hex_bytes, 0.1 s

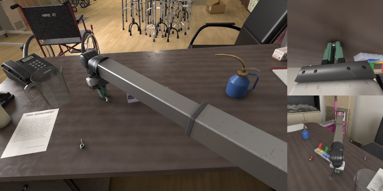R -231 538 649, 18 96 -22, 79 0 62, 9. Camera 559, -3 65 76, 100 5 0

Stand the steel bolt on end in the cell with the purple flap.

7E48137CE810879883FFF
